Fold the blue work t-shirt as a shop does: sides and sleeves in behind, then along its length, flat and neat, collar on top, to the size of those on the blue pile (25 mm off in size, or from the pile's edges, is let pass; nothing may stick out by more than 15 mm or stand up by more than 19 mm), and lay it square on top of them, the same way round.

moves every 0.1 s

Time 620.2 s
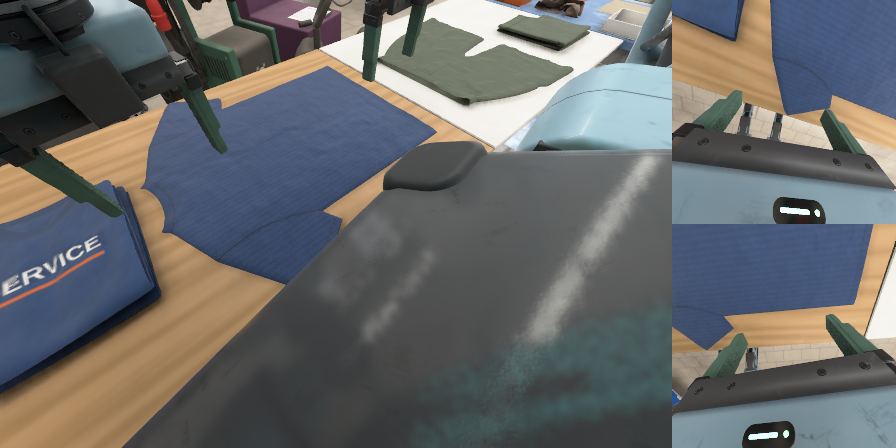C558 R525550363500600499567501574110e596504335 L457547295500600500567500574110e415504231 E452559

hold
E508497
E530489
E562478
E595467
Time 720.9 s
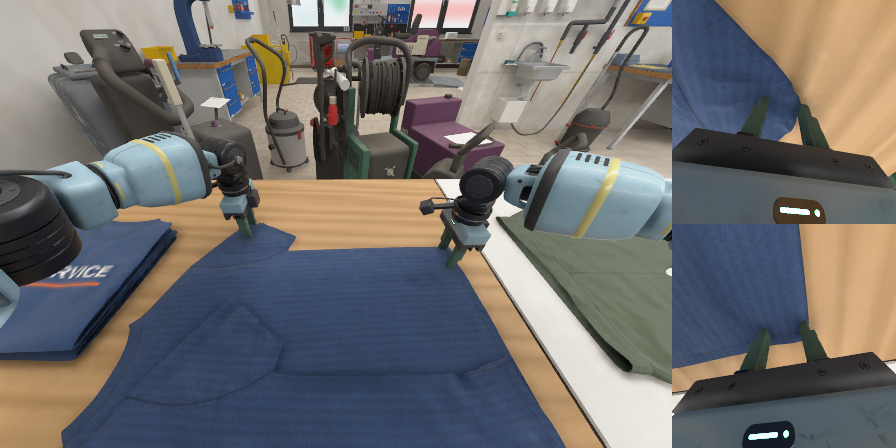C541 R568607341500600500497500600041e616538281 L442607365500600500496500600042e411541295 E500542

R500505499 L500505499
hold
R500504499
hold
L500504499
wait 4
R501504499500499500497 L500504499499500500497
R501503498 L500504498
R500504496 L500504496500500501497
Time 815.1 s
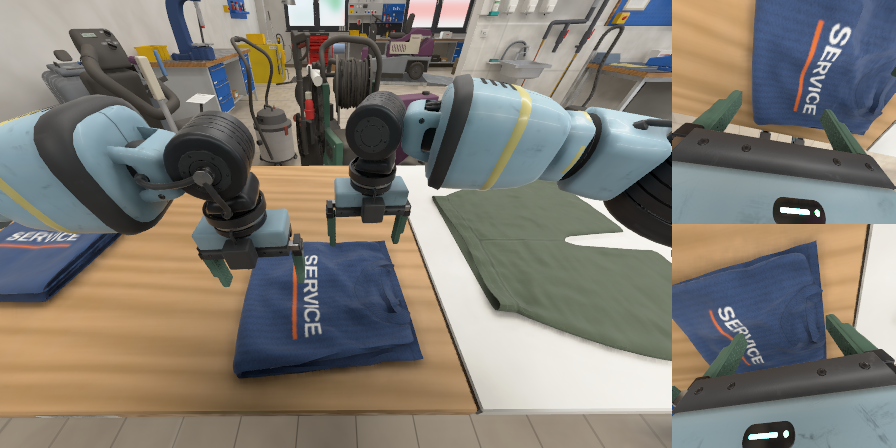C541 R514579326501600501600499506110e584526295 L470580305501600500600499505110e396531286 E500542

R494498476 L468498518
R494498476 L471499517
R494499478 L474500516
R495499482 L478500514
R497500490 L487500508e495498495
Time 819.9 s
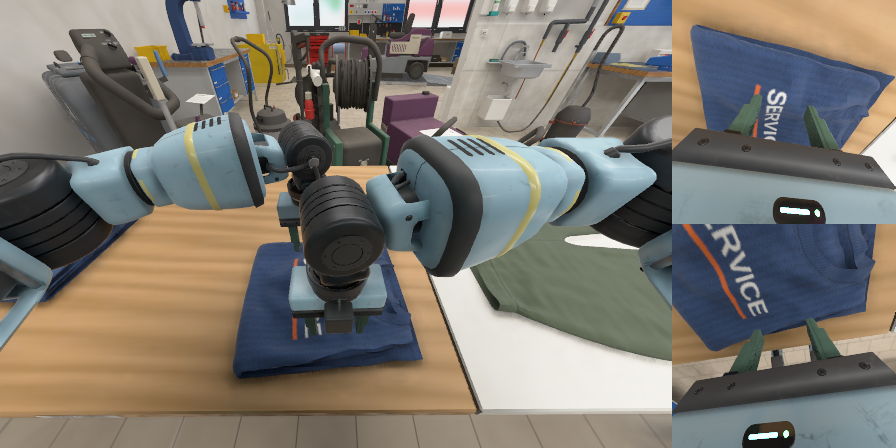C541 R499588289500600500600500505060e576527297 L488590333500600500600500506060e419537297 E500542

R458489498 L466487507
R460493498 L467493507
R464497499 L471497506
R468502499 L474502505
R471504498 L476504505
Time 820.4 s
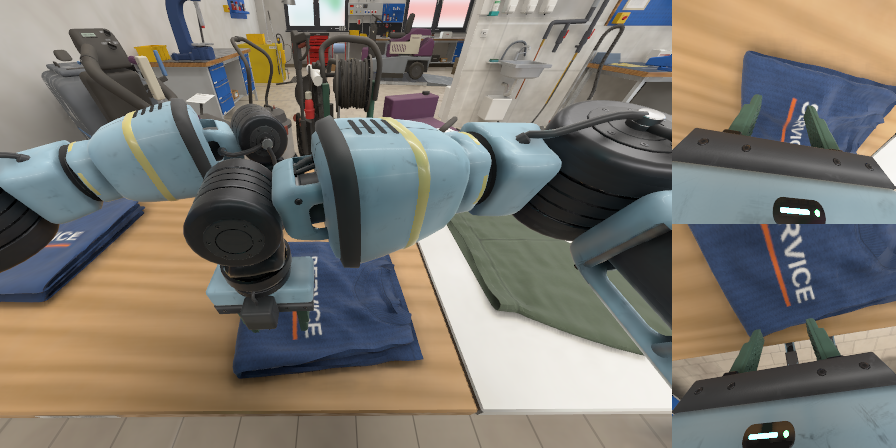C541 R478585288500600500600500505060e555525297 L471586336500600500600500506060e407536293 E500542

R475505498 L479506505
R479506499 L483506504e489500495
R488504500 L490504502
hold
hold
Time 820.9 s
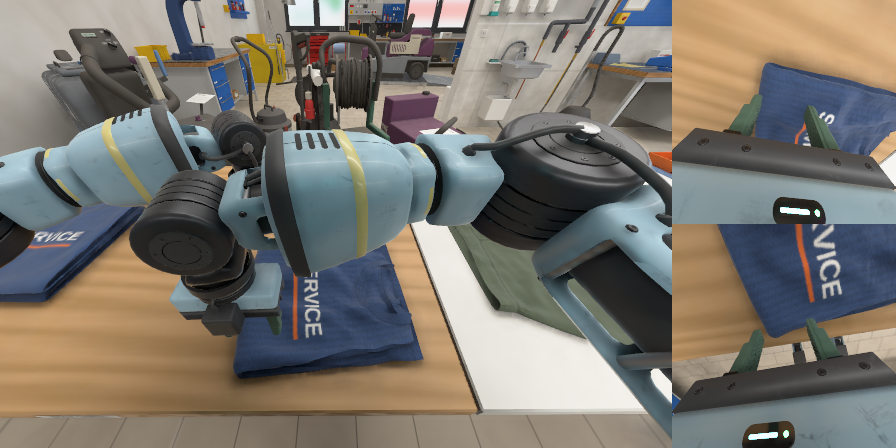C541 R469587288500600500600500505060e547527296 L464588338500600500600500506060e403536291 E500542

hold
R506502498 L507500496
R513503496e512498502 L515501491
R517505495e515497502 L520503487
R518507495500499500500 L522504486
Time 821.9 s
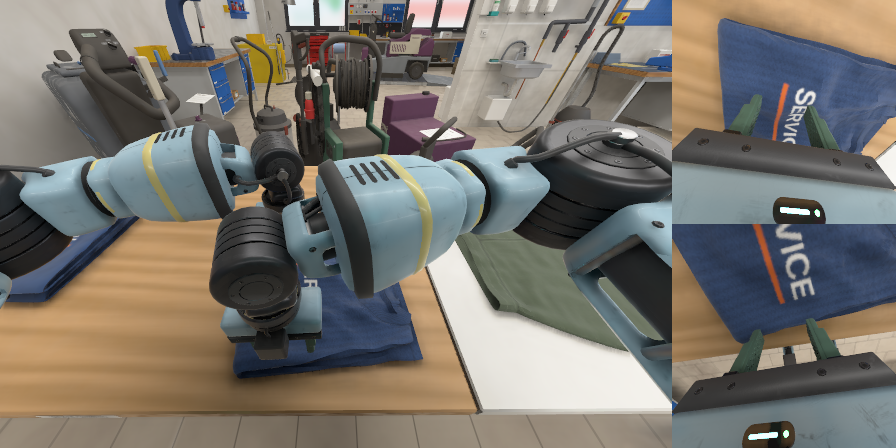C541 R482595284500600500600500506060e558530298 L480594327500600500600500506060e410539294 E500542

R507519498 L512516492
R504519499 L509519495
R502518500 L505521497
R500516500 L501520498
R500513500 L500516500
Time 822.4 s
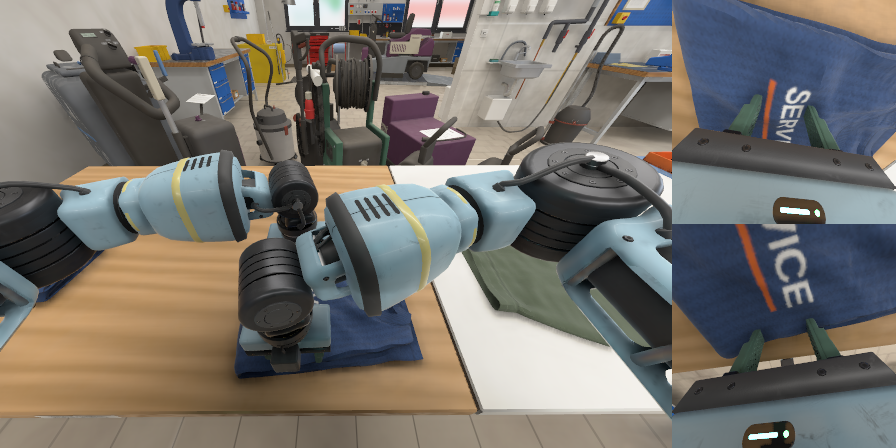C541 R484605284500600500600500506060e559535299 L484604324500600500600500506060e413544295 E500542

R500508500 L500509500
hold
hold
hold
hold
R500495500e499493499 L500496500
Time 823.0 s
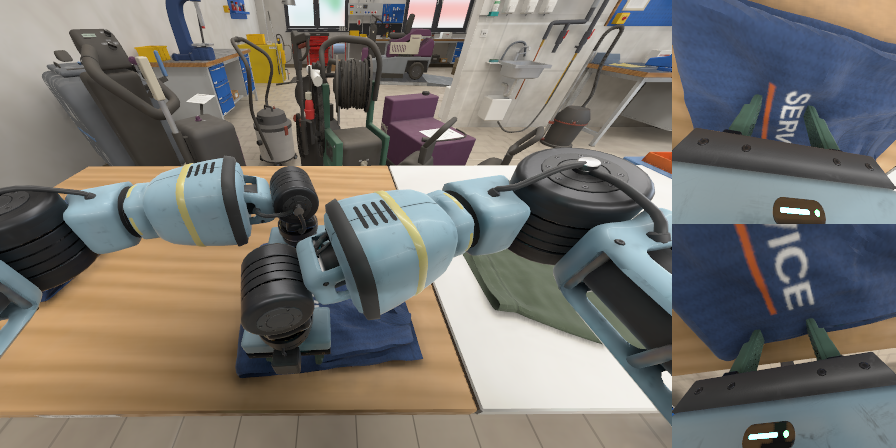C541 R484606284500600500600500506060e559536299 L484605325500600500600500506060e413545295 E500542

R500487500 L500489500
R501482500 L501483500500501500500
R502481500 L501483500
R503485501 L504486500
R506490501 L507491501
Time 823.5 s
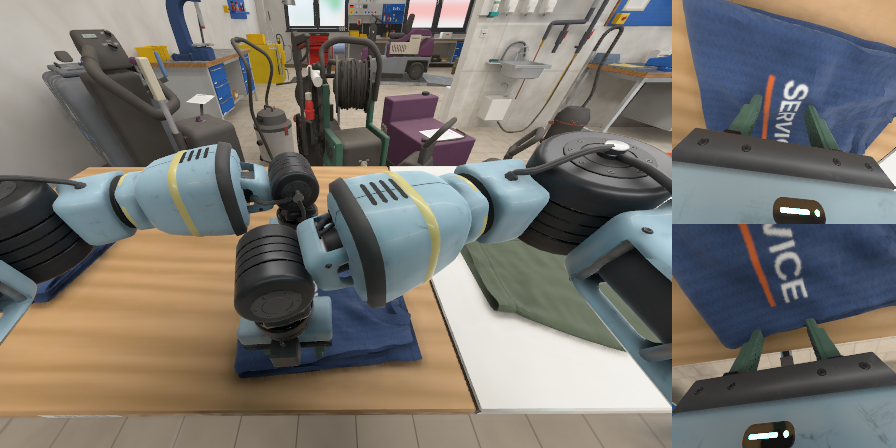C541 R485599284500600500600500506060e561532299 L485599325500600500600500505060e414542295 E500542

R515496501 L515496501
R522500501 L521500501
R518507501 L517507501
R509514500 L509513500
R503518500 L502517500
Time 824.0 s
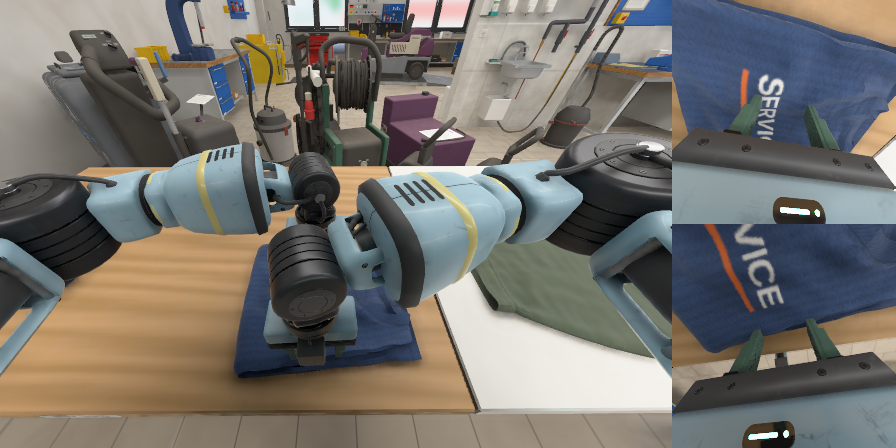C541 R493601284500600500600500506060e568533299 L493601325500600500600500505060e420543297 E500542

R501518500 L500517501
R500516500e498506501 L500516500
R500513500 L500513500e501504501
R500507500 L500508500
hold
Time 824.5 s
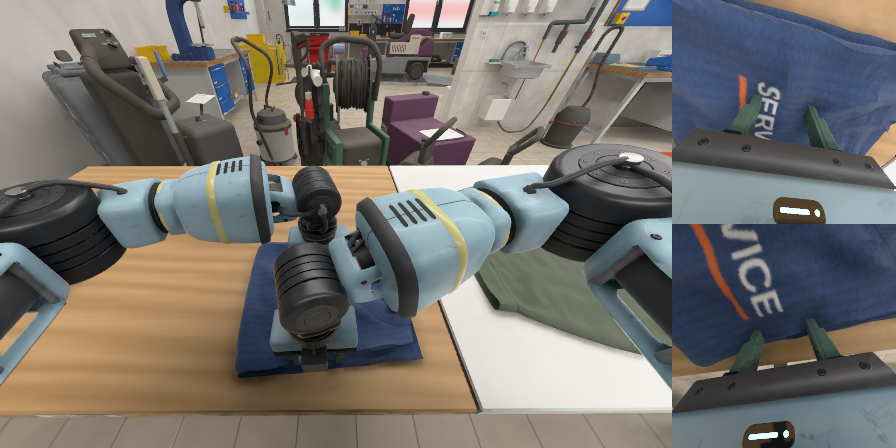C541 R493606284500600501600500506060e568535299 L493606325499600500600501505060e421544298 E500542

R500505500499500500500
L500506499
hold
hold
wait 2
R500496500 L500498500
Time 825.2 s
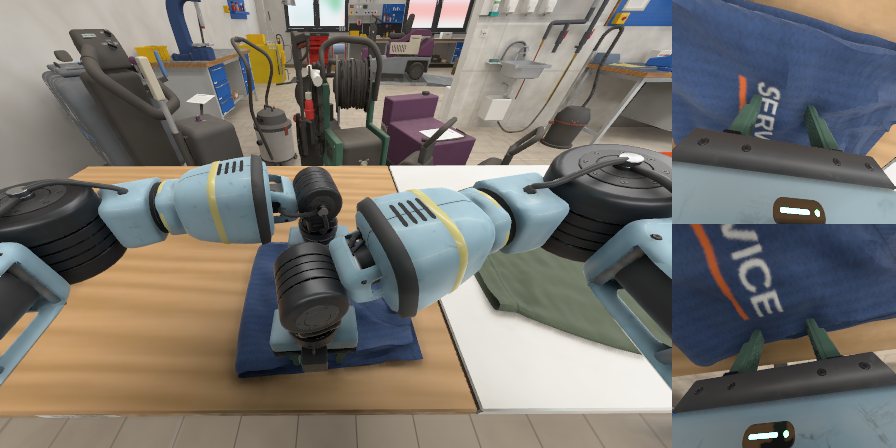C541 R493606284500600500600500506060e568535299 L493605325499600500600501505060e421544298 E500542

R500487501 L500489500
R501481502 L501483501
R502479503 L502481503500499498500
R505485505 L504486505
R507493508 L507493509
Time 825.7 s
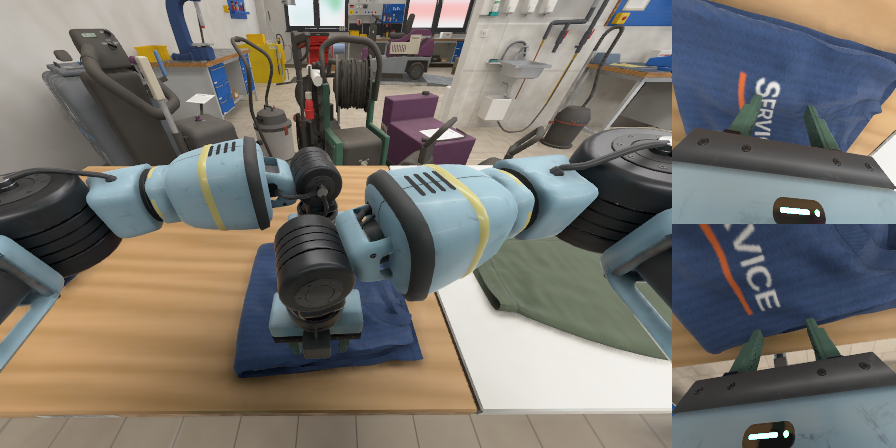C541 R495598286500600500600500506060e570531298 L494598327501600500600499506060e422541297 E500542

R513497516499501499500 L513497517
R518500522e519498498 L517500522499500500500
R516505520500500500500 L516504520
R511509514 L511508514
R505515507 L506515507
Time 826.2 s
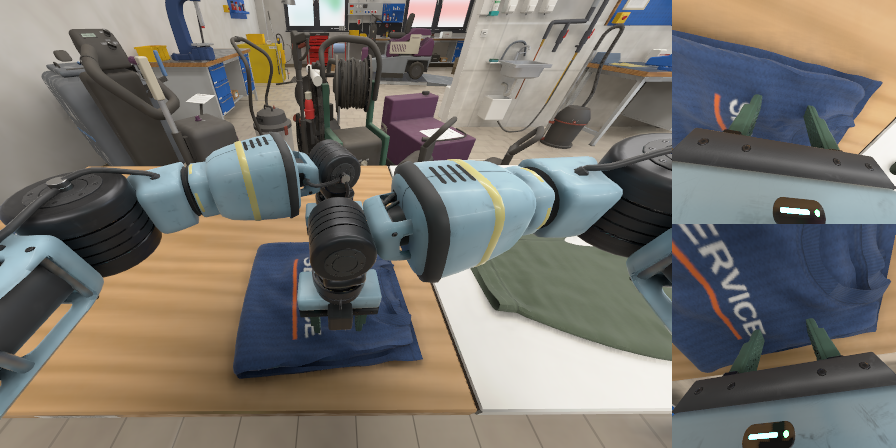C541 R502600295500600499600500505060e578532297 L501600336501600499600499506060e432542299 E500542

R502520502 L503520503
R500520500 L501520501
R500516500 L500516501
R500509500 L500509500
R500506500 L500508500
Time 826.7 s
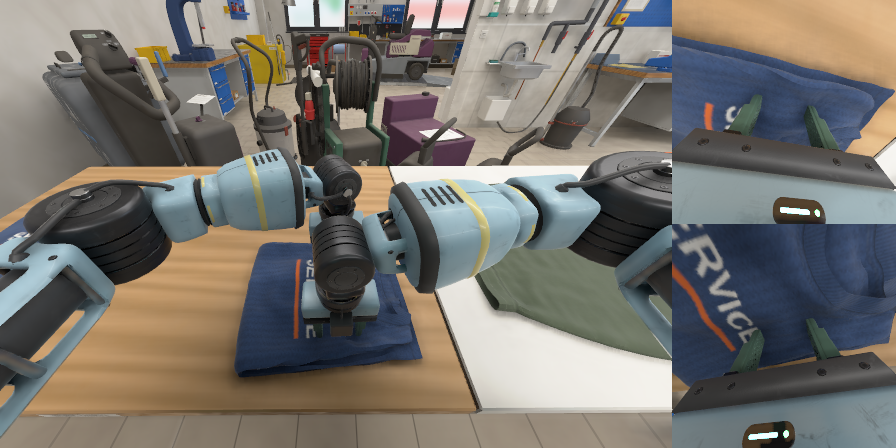C541 R502607296500600500600500505060e578536298 L502606337500600500600500506060e434546299 E500542

hold
hold
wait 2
R500498500 L499500500
R500490500 L499492500
R499483501 L499486500500500499500
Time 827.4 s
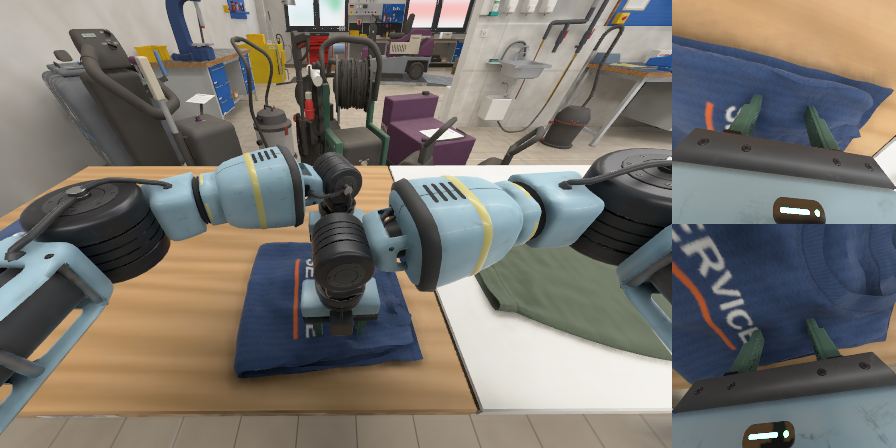C541 R502604295500600499600500505060e578535298 L502604336500600499600500506060e434545299 E500542

R498480500e500486498 L498482500e496495500
R496484499 L496485500e494490499
R493491499 L492491500e492490499
R484496500 L483496500e483495498
R476500499 L477501499
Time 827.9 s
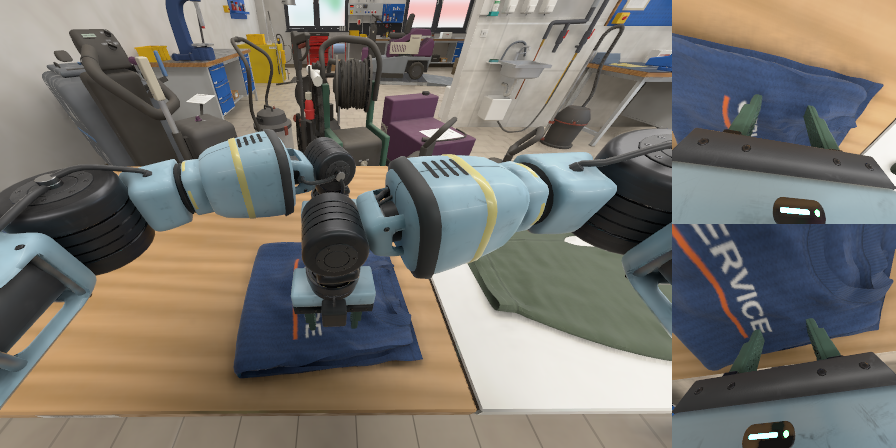C541 R498598295500600499600500505060e574531298 L497598336501600500600499506060e429541299 E500542

R479506499 L480506499
R488512499 L488512499
R496517500 L496517500
R499519500 L500518500
R500518500 L500516500
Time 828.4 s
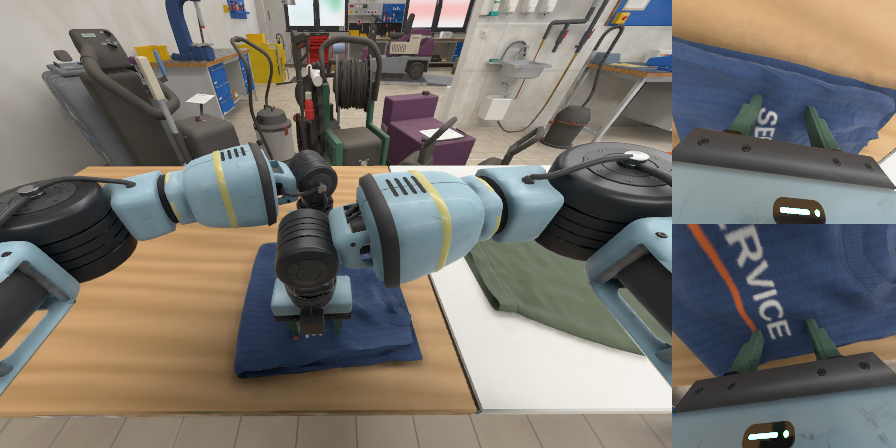C541 R492605294500600499600500505060e568535299 L492605336501600499600499506060e424544298 E500542

R500514500 L500514500
R500508500 L500511500
L500510500500500500500
hold
R500507500
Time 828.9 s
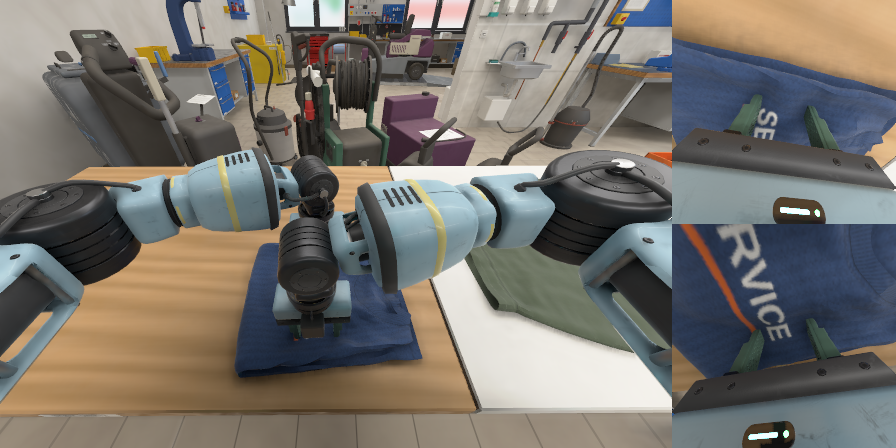C541 R492607295500600500600500505060e568537300 L492606337500600500600500506060e425545298 E500542

hold
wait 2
R500498500 L499501500
R500488500 L499491500
R500477500500500501500 L499480500
R500469499e504480498 L498471500
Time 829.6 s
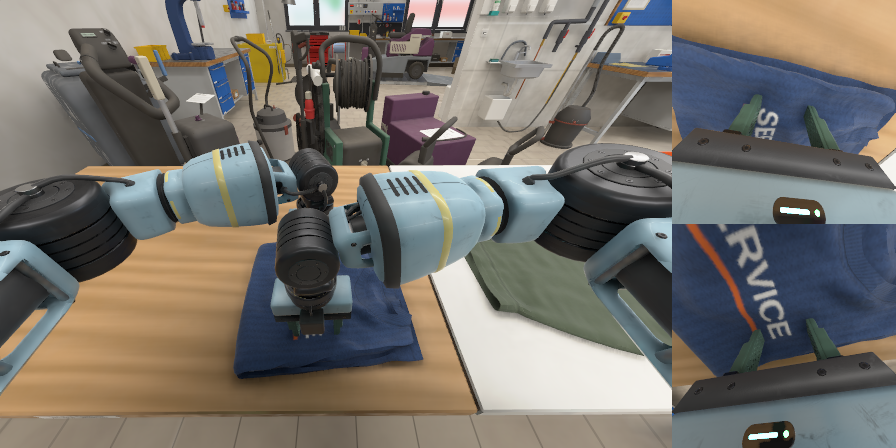C542 R492601294500600499600500505060e569534298 L491602336500600500600500506060e424543298 E500542

R499467498 L496468500
R498468497 L494469500
R498472497 L492473501
R498478497 L492479500
R498487498 L495488500
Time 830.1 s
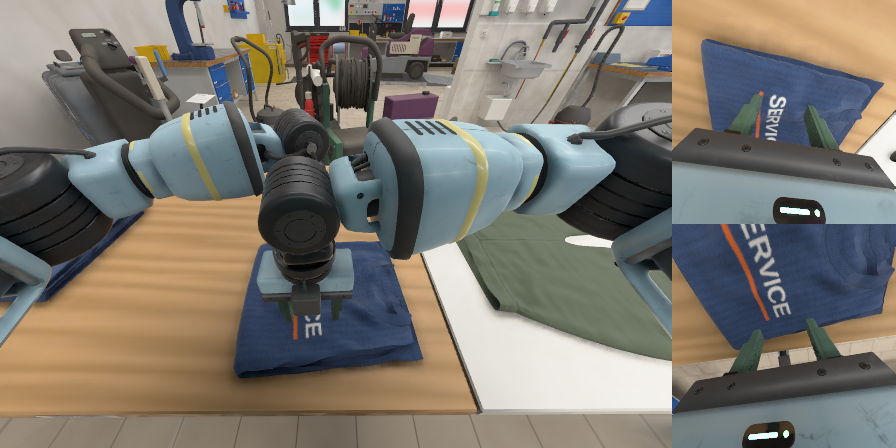C541 R491586293499600500600501505060e569525297 L488586336501600500600499506060e421535297 E500542

hold
R500500500
hold
R499500499 L499500500
R491499497 L491497500
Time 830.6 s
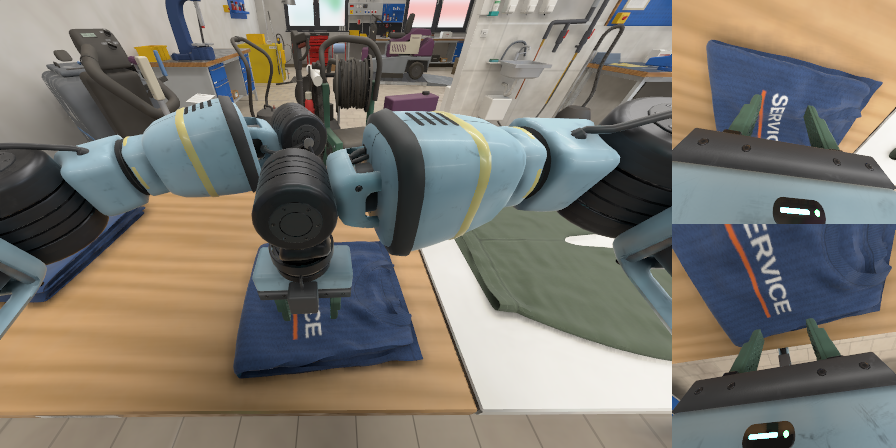C541 R490584293500600500600500505060e568524297 L487585336501600500600499506060e421535297 E500542

R482497495500499500500 L482495501
R475497494 L473495502500501500500
R472499493e472496498 L469497502
R471502493 L468501502
R472505493 L469506502
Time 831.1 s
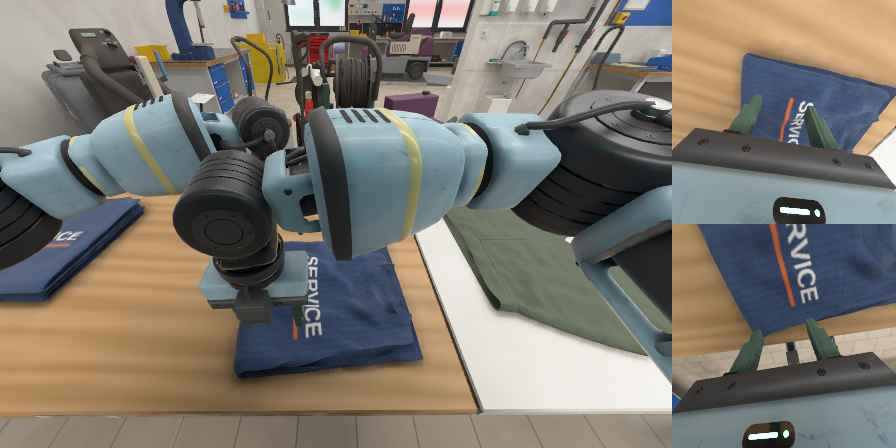C541 R476584289500600500600500506060e555523296 L472584337501600500600499505060e410534293 E500542

R475508495 L473509502e480500492
R480510496 L478510501e485501494
R489507498501500500500 L488506501500500501500
L496503500
hold
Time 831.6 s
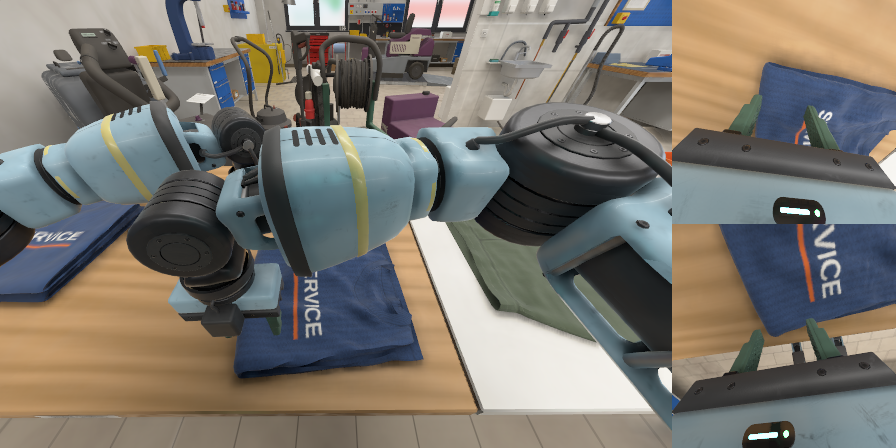C541 R469587287500600500600500506060e546525295 L464587338500600500600500505060e403536291 E500542

hold
R500503499 L500503500
R500507499 L501506499500499500500
R500510499499499500500 L502509499
R501511499 L502511499500499500500
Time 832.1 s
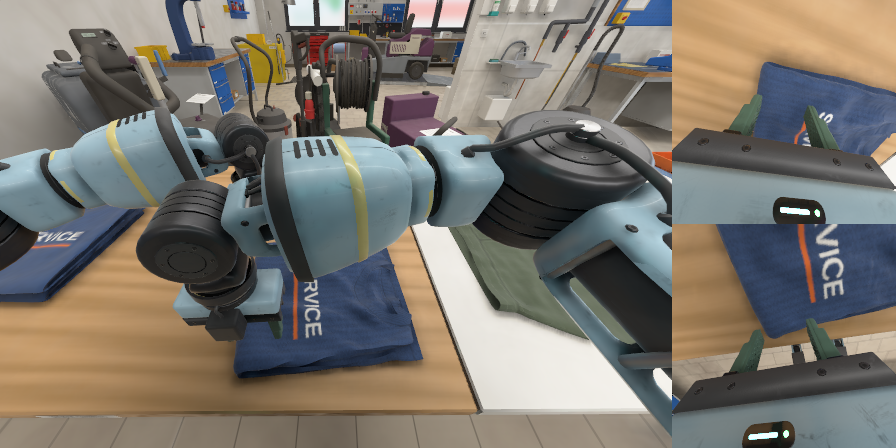C541 R469590287500600500600500507060e546527296 L465590337500600500600500506060e403537291 E500542

R501513499 L501512499500499500500
R500514499500499500500 L501513499500499500500
R500515499 L501514499500499500500
R500515500 L501515499500499500500
R500515500 L500516500
